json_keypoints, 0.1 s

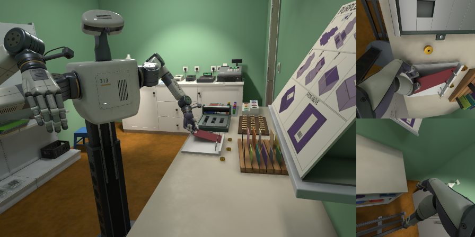R 456 -326 383, 0 0 -100, 100 0 0, 96, tips 15 -12 123, 21 106 124, 4 106 125, -13 107 122, -28 104 102. L 136 498 56, 93 -31 -20, 22 3 98, 1, tips 16 -39 124, 24 -56 125, 6 -55 125, -10 -42 56, -22 -42 51. Base. Camera 1125 -457 559, -74 60 -29, 64 76 -5
{"right": {"points": [456.3, -326.0, 502.8, 398.4, -325.9, 382.8, 514.4, -326.0, 382.8], "thumb": [15.0, -12.0, 123.1], "index": [21.1, 105.6, 124.2], "middle": [4.0, 106.3, 125.3], "ring": [-12.5, 106.7, 121.6], "little": [-28.1, 104.4, 102.2]}, "left": {"points": [24.7, 535.1, 79.8, 138.6, 498.5, 66.2, 134.0, 498.0, 45.5], "thumb": [15.7, -39.2, 124.1], "index": [23.5, -55.9, 125.2], "middle": [6.3, -54.8, 125.1], "ring": [-10.0, -42.4, 56.2], "little": [-21.8, -41.7, 51.2]}, "base": [0.0, 0.0, 0.000]}

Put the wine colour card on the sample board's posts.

{"left": {"points": [23.7, 535.2, 83.8, 138.7, 498.8, 74.8, 132.0, 498.0, 45.0], "thumb": [15.7, -33.2, 124.1], "index": [23.5, -60.9, 125.2], "middle": [6.3, -60.8, 125.1], "ring": [-10.0, -41.4, 58.2], "little": [-21.8, -40.7, 53.2]}}
